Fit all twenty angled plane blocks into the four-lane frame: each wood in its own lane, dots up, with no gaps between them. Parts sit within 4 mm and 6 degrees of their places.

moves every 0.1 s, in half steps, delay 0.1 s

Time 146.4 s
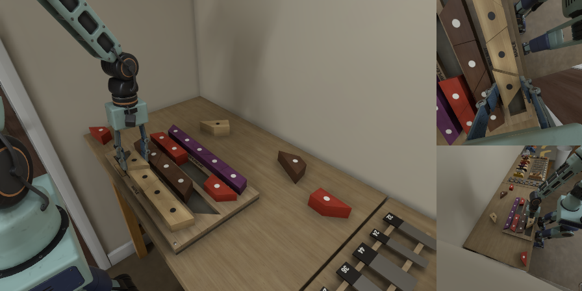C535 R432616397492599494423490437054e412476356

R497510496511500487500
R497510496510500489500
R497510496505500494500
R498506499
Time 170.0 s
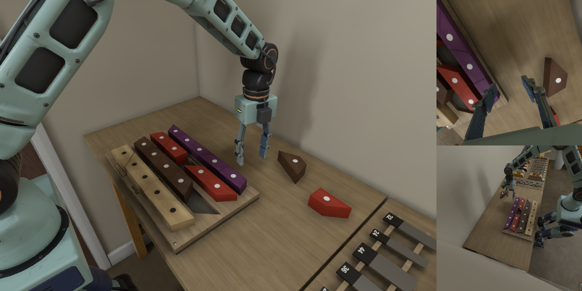C535 R520612395498600498590503544066e467493347

R621500525502520496500
R613504523502518496500
R594510516502516496500
R565518513502510496500
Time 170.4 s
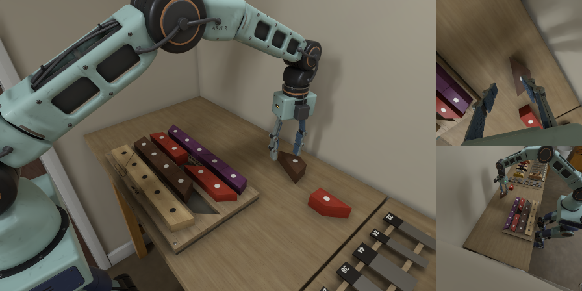C535 R548613400498600498596503529066e480513353

R536518508502506496500
R515516505
hold
hold
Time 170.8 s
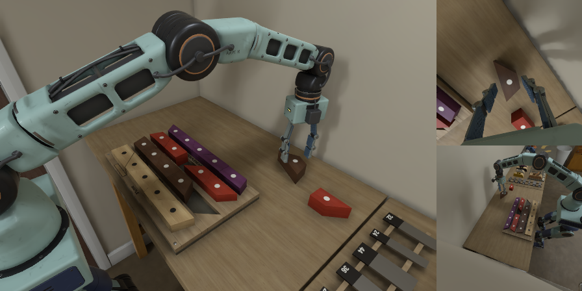C535 R555616402498600499597502525066e485524355

hold
R502512501
R502526501
R502530501
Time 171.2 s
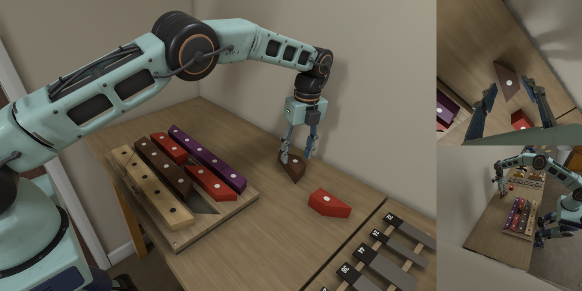C535 R555618402499600499597501525066e485525355

R500524500500500500474
R500512500
R500504500
hold
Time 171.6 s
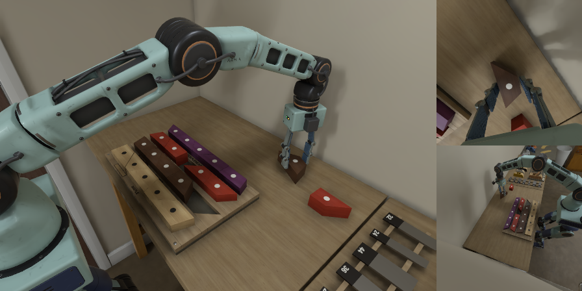C535 R555622402499600499597501525057e486527356

hold
hold
hold
hold
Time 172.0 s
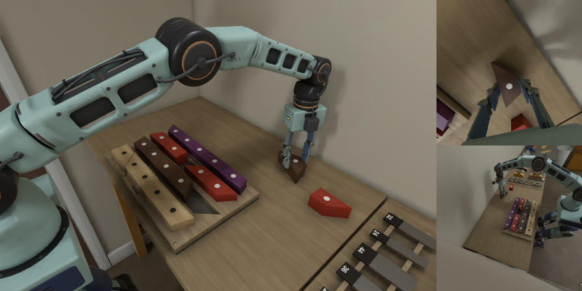C535 R555622402499600499597501525049e486527356

R500496500
R500482500
R498466499500502500500
R488448492500514500500
R474436485500528500500
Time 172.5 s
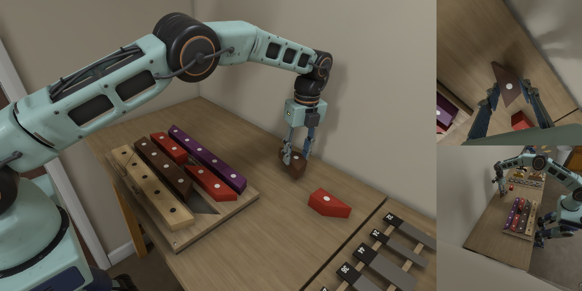C535 R555617402499600499597501523049e485525356

R457438475499546502500
R443452466496562503500
R436474463496572503500
R432492461496574503500
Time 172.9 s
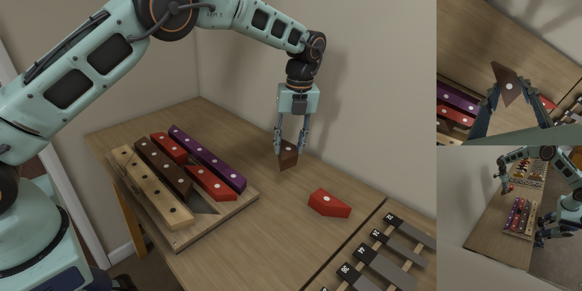C535 R545606396498600498599501484049e478508352

R432500461496574503500
R432500461496574503500
R430498460495576502500
R431498458495576502500
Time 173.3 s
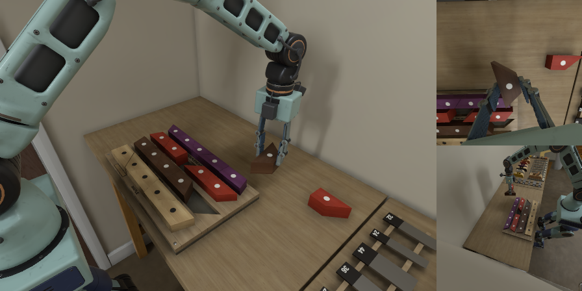C535 R530606387496600498575502434049e467495350

R433498459495576502500
R434498462495574502500
R432500461493576501500
R433500459493574501500
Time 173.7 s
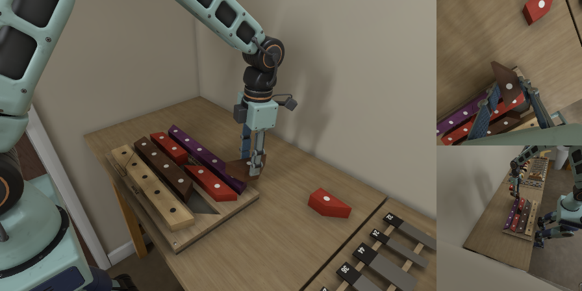C535 R515605378494600497527499404049e457486348

R431500458493576501500
R433498459494574499500
R432498461494576499500
R434500462492574498500
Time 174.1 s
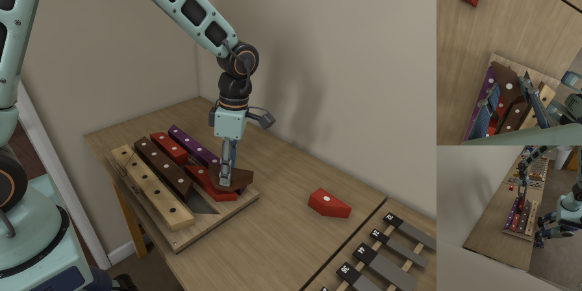C535 R500605369492600496470494405049e446479346

R437504465491570500500
R441510470494562499500
R454524480496544500500
R469536494497526501500
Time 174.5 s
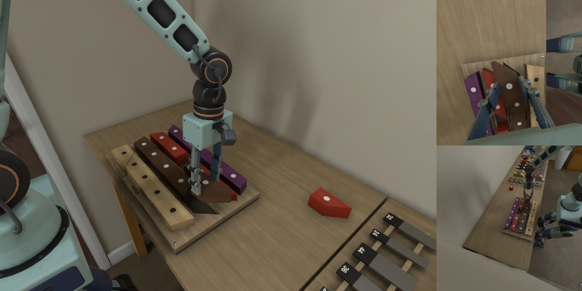C535 R487607362491599495428490431049e437474343

R482538505497514501500
R490530506
R496516505
hold
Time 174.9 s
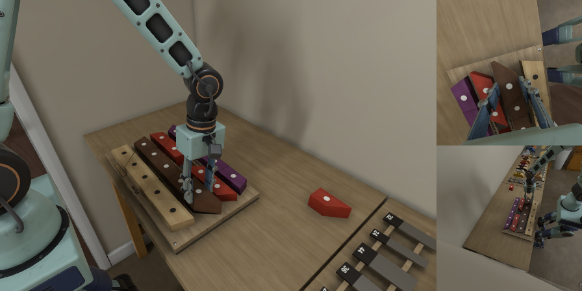C535 R483614362490599494422489438049e438476347

hold
R496500503
R493502505501498498500
R495504506
R499506502
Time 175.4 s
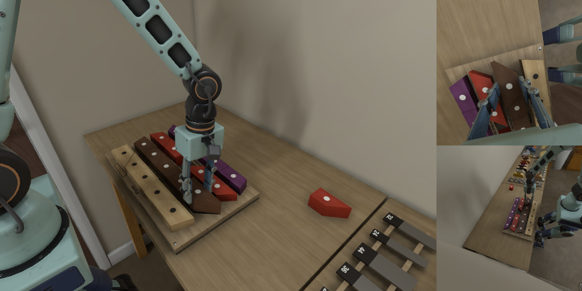C535 R483615363491599495423489437049e438476347

R503510504
R503510504
R500510500505500494500
R497512496511500487500
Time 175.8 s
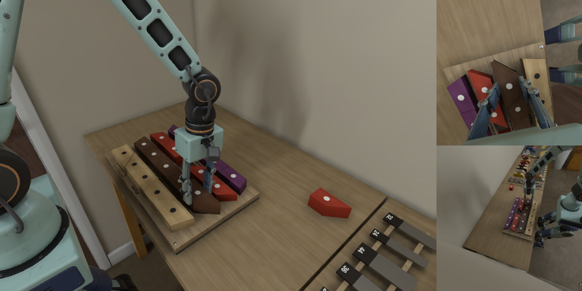C535 R483616363490599494423489437049e439477348

R497510496511500487500
R497510496506500492500
hold
hold
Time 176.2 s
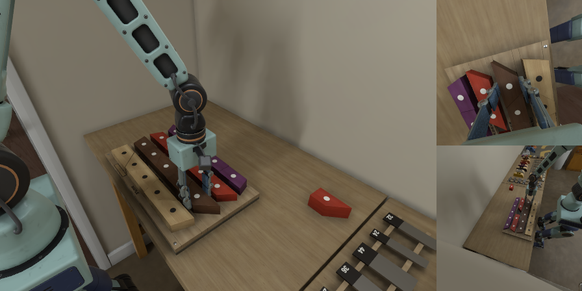C535 R482619363499600501422499437049e438475345

hold
R500502500500500500510
R500502500500500500505
hold
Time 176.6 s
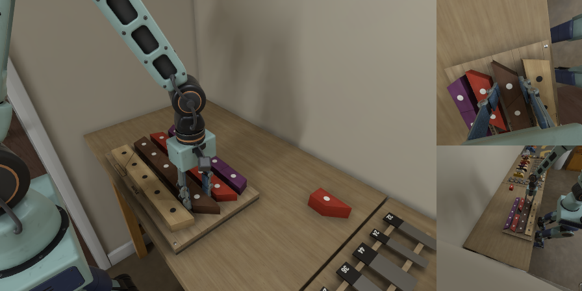C535 R482619363499600501422500437051e438475345

hold
hold
hold
R501492498
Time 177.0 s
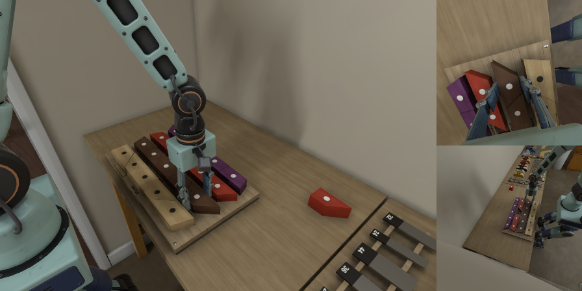C535 R482620363499600501422500437054e438476345

R500480500
R503468499
R511464501
R533470500500500500507
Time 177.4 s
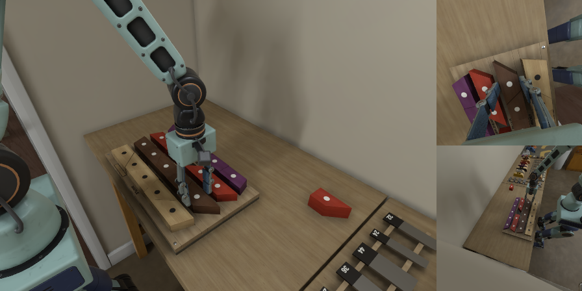C535 R482615362499600501422500437054e435474343

R560486500
R587498499499502502500
R605500499
R614500499500502500500
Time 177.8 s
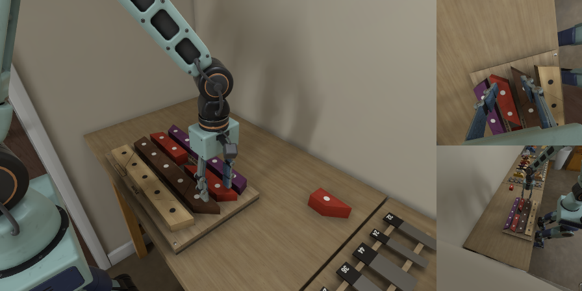C535 R497612363498600501422499438061e440476344

R618500499
R619502502501502498500
R619502502
R620500500501502498500
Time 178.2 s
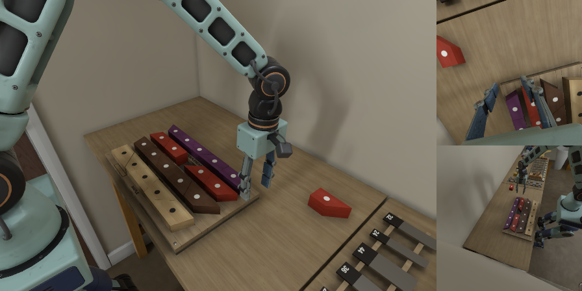C535 R520612363498600501421499439061e455485349

R621500498501504498500
R621500498
R615500500
R606504502499502497500
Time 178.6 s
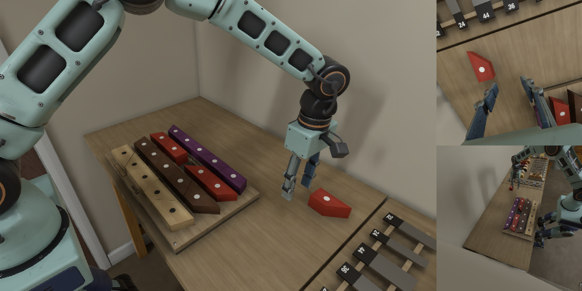C535 R549612362497600502420499440061e472499350

R584512500
R557518501
R530518501
R513514502
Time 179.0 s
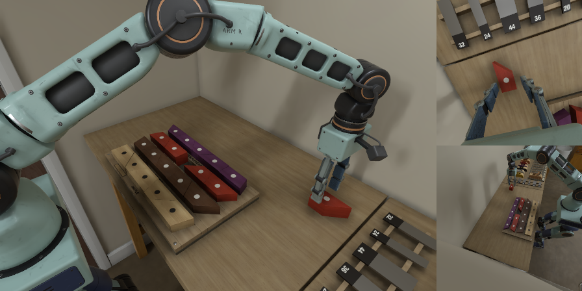C535 R564614362497600501419498441061e484515349

hold
hold
hold
hold
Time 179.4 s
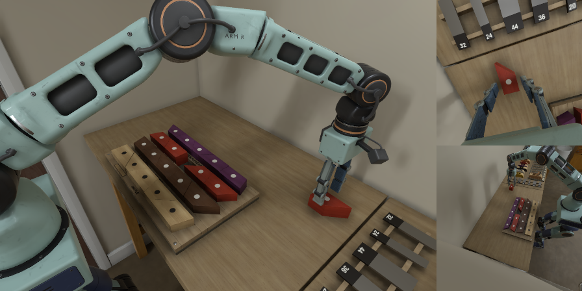C535 R566616362498600501419499441061e485517349

R501512503503502499500
R501524503
R500530500
R500524500500500500474
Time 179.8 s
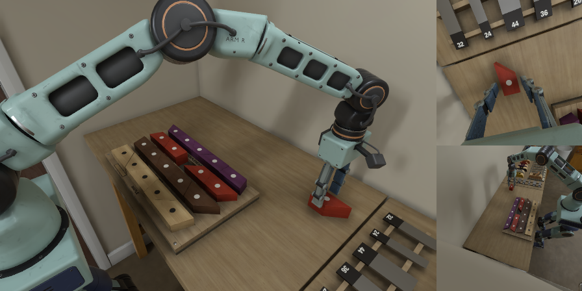C535 R566619363499600502419500442061e485518349

R500514500
hold
R500500500
hold
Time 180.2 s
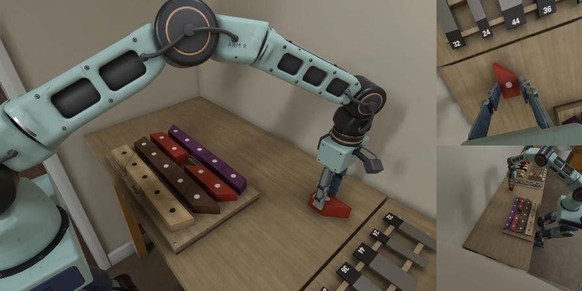C535 R566622363498600502419500442045e486519349

hold
hold
R500498500
R500494500
R500482500
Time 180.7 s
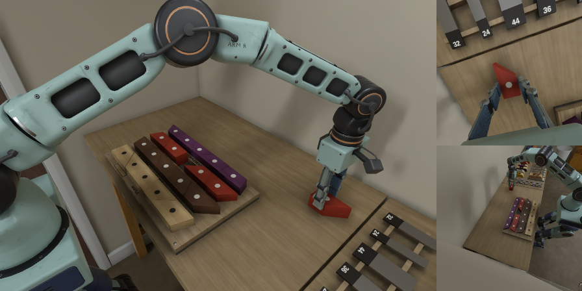C535 R566622363498600502419500442044e486519349

R495468502
R478450509
R456436519
R429438533497498501500e439430526
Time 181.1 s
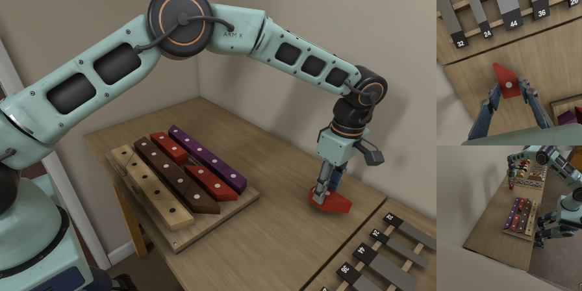C535 R564616364499600503419500442044e483514349

R405452541496498503500
R390474549496498505500
R388492548497498505500
R385500549497498505500
